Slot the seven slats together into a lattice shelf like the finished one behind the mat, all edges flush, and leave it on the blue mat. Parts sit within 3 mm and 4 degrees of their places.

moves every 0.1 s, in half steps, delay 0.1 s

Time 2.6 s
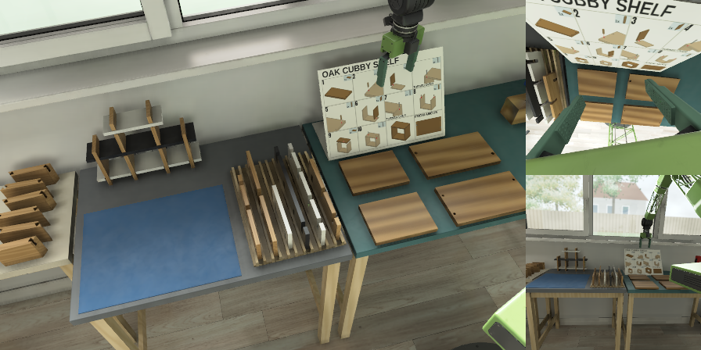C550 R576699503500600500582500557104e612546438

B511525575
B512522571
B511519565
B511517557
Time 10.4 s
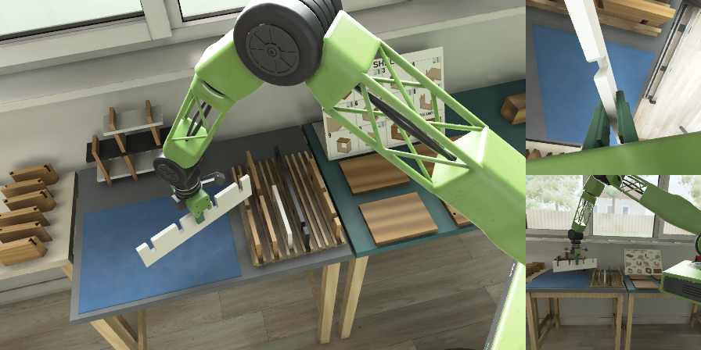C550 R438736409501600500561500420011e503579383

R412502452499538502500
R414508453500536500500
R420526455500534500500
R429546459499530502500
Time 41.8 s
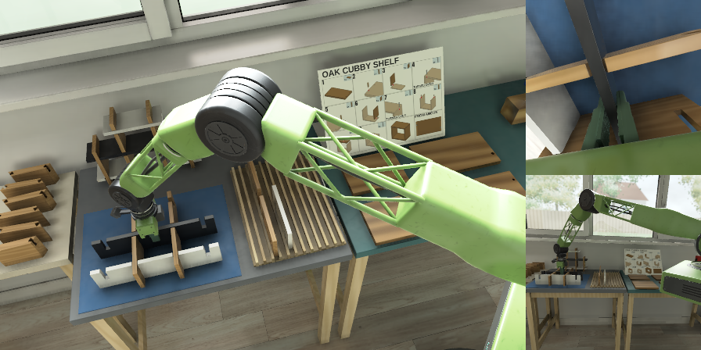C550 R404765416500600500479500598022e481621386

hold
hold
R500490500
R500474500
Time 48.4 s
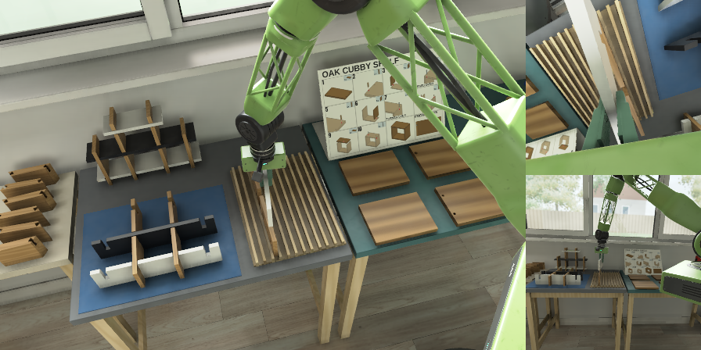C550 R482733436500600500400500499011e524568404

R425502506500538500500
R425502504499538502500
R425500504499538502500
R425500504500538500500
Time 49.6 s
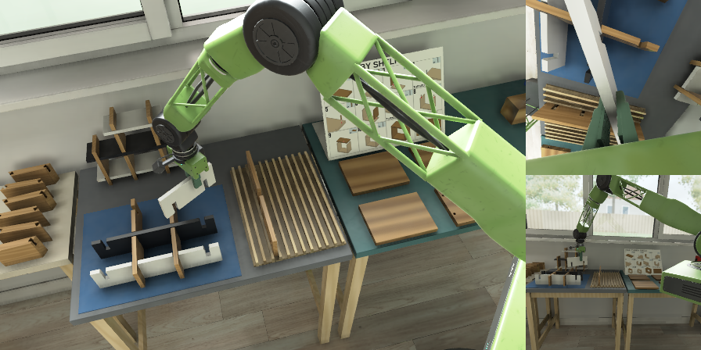C550 R433734439501600500436501577011e503591399

R425500504502538501500
R425502504502538501500
R425502504499538502500
R434508503499534502500
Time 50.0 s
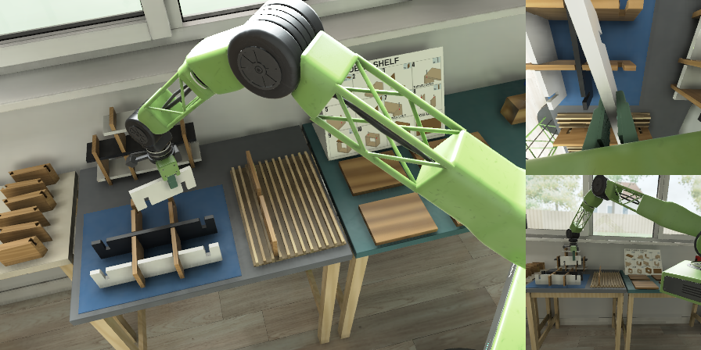C550 R416734440501600500461500592011e496601397

R447516503500526500500
R466528502500518500500
R482536503499510502500
R493526502
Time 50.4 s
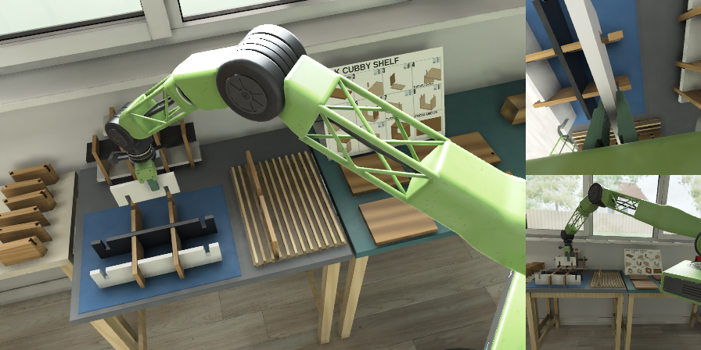C550 R406739441501600500478501598011e491611398

R498512499
hold
hold
hold
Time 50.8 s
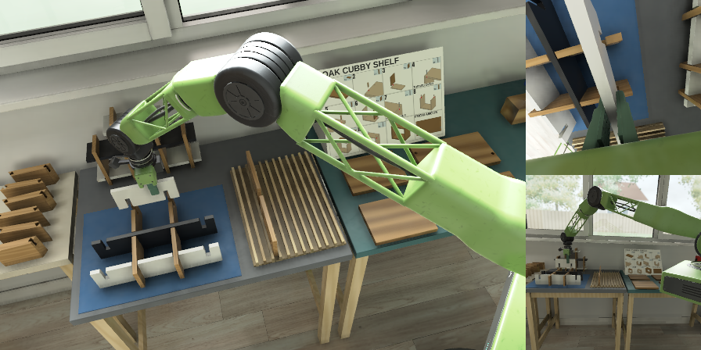C550 R406742441500600500478500598011e490613398

R501510502
R501520502
R502530501
R500536500
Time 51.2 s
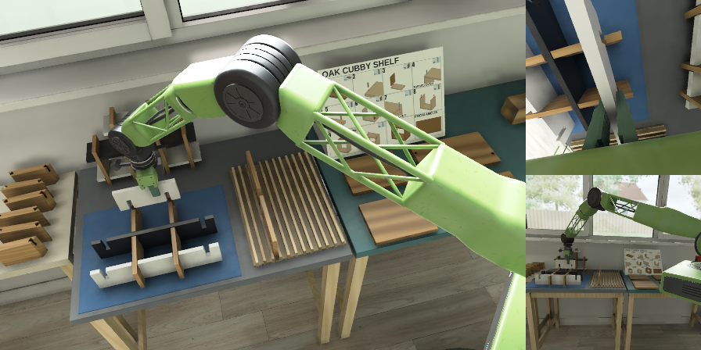C550 R406746441500600500478500598011e490615398

R500552500
R500566500
R500566500
R500558500
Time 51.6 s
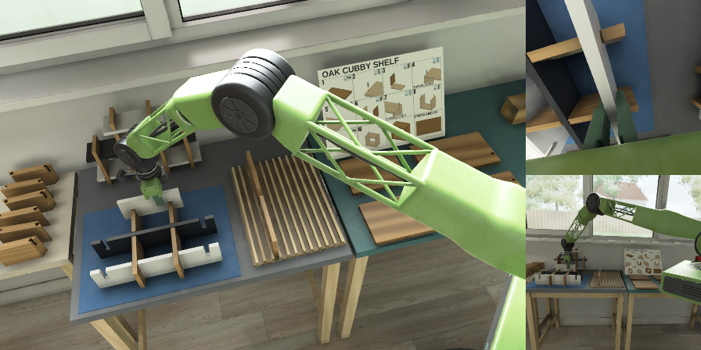C550 R406759441500600500478500598011e487624400

R500542500
R500526500
R500510500
hold
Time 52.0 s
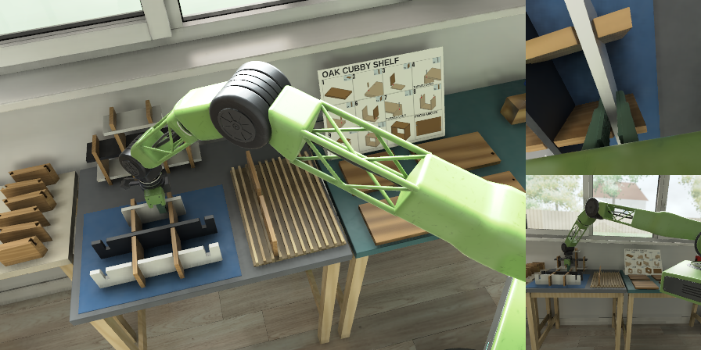C550 R406765441500600500478500598011e485629400

R500502500
hold
R500502500500500500525
hold
R500502500
hold
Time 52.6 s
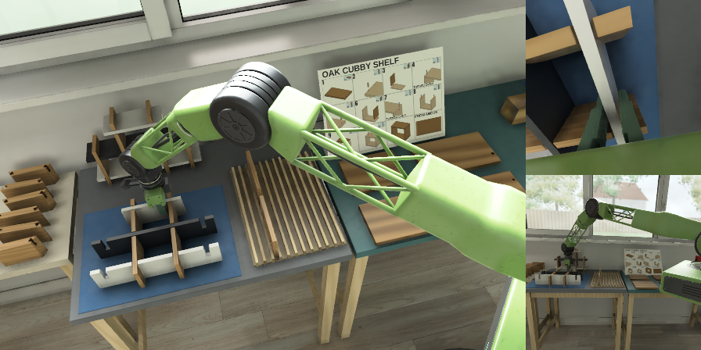C550 R406765441500600500478500598031e485629401

R500496500
R500484500
R500466500
R502438501
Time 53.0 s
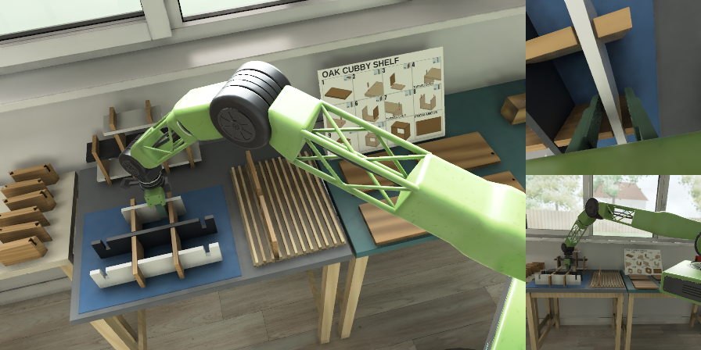C550 R406764441500600500478500598036e486628400

R504416501500502500500
R511412504500508500500
R521428506500514500500
R534454511500522500500
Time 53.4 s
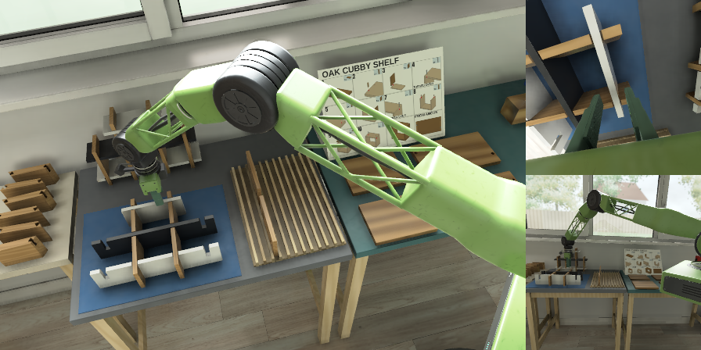C550 R408746442500600500482500598036e491612399

R546472514500530500500
R555488517501534498500
R557496518501536498500
R557502518500536500500
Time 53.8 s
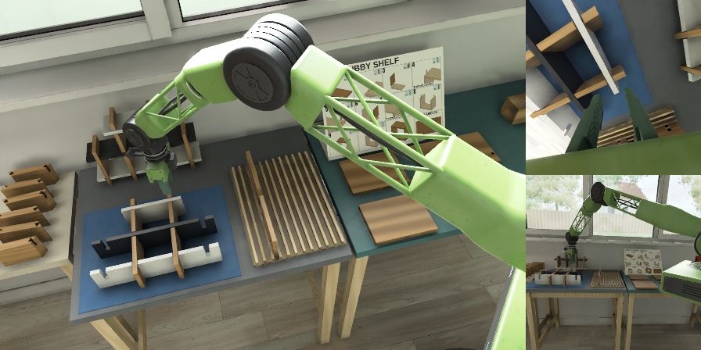C550 R417741444500600500502500600036e496605401

R557500519500536500500
R557500518498536499500
R557502518498536499500
R559500518500538500500
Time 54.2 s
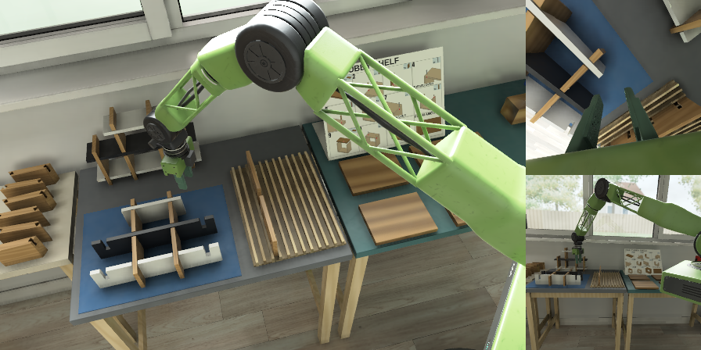C550 R431741449500600500532500595036e503597406

R557498518500536500500
R557500518501536498500
R557500519501536498500
R555498517500536500500
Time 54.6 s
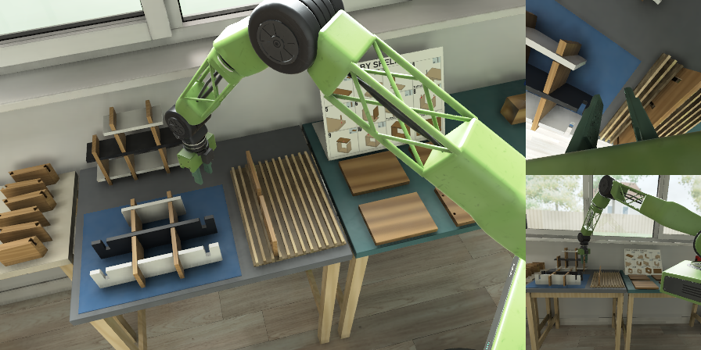C550 R444741453500600500558500582036e509592410

R557500518500536500500
R559502520500536500500
R557500518500536500500
R557498518500538500500
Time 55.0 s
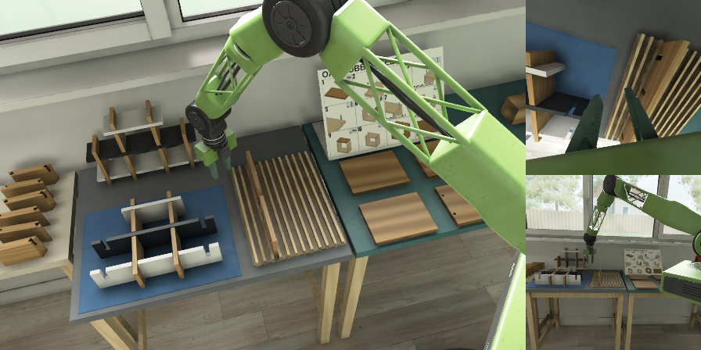C550 R456741457500600500578500563036e515587414

R557500518498536499500
R555500517498536499500
R555502519501534498500
R548506515501530498500
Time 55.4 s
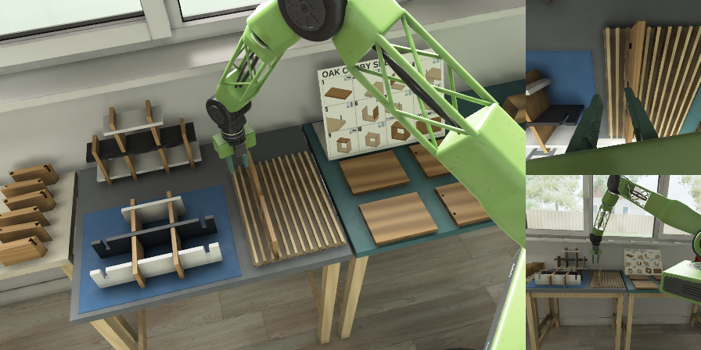C550 R467741460499600500591501542036e520584417

R538514512500524500500
R525524508500516500500
R513530504500508500500
R504524501500504500500
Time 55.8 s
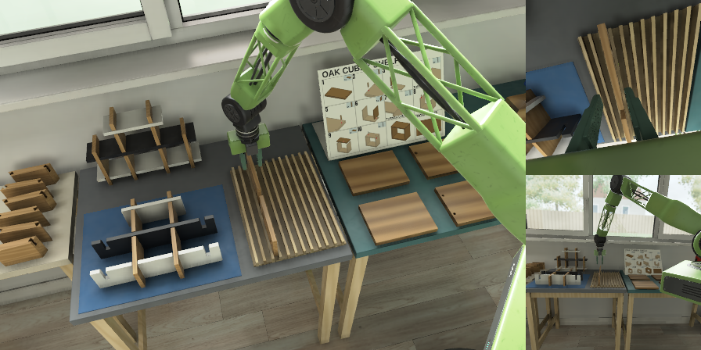C550 R476745463500600500597500524036e523585422

R502512501
hold
hold
hold
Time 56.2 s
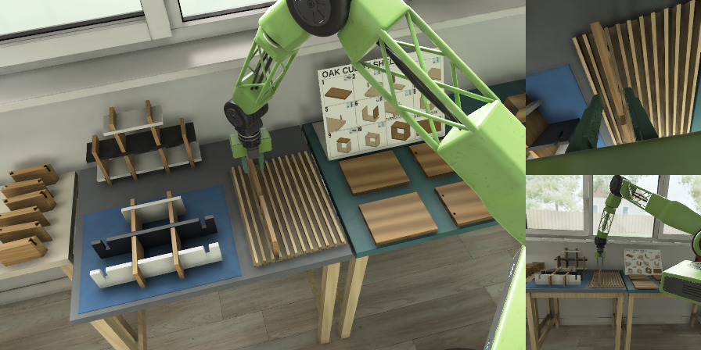C550 R476747463500600500597500523036e523586422

R500514500
R499532502
R499552502
R502560501
